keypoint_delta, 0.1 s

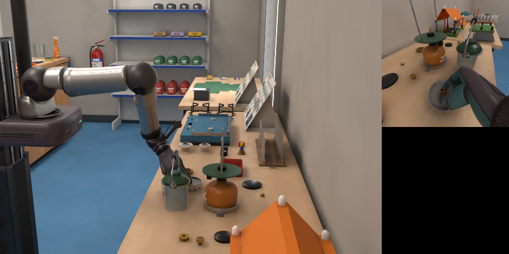R -7 598 1451, 62 78 3, 5 0 -100, 5, tips 16 31 124, 16 58 126, 7 45 63, -10 42 56, -22 42 51. Base. Camera 632, 0 27 96, 100 0 0

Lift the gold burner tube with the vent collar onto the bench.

R500501500500500504500500494t500496500i500504500m500500500r500500500l501500500 B500500500
